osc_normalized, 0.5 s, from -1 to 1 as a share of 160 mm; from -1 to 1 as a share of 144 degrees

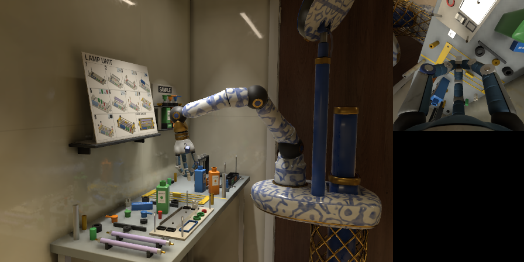R 459 276 139, -14 -7 -99, 99 5 -15, 6, tips 0 -11 145, 10 7 145, -8 5 145. Base. Camera -37 1479 430, 35 -93 -8, -93 -36 0

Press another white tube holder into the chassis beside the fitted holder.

[-0.076, 0.325, -0.293, 0.057, 0.038, 0.289, 0.89, 0.000, 0.000, 0.000, -0.007, -0.005, -0.006, 0.000, 0.000, 0.000, 0.000, 0.000, 0.000]
